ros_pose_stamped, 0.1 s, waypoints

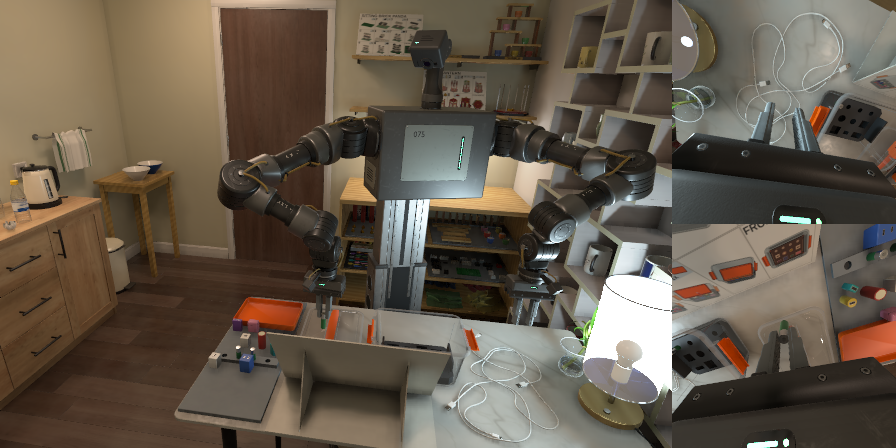R 282 -357 189, 0 0 -100, -43 -90 0, 13. L 448 158 233, 8 -5 -100, -23 -97 3, 26. Base. Camera 1248 -516 838, -92 18 -36, 18 98 3
right_pose: {position: {x: 0.2825, y: -0.3568, z: 0.1892}, orientation: {x: -0.976, y: 0.218, z: 0.001, w: 0.000}}
right_gripper: {position: 0.0130}
left_pose: {position: {x: 0.4482, y: 0.1576, z: 0.2329}, orientation: {x: 0.992, y: -0.114, z: 0.043, w: 0.019}}
left_gripper: {position: 0.0262}
base: {forward: 0.0000, left: 0.0000, turn_left: 0.000}

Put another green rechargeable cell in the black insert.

right_pose: {position: {x: 0.2960, y: -0.2982, z: 0.1955}, orientation: {x: -0.971, y: 0.241, z: 0.003, w: 0.001}}
right_gripper: {position: 0.0000}
left_pose: {position: {x: 0.4483, y: 0.1579, z: 0.2333}, orientation: {x: 0.992, y: -0.117, z: 0.042, w: 0.021}}
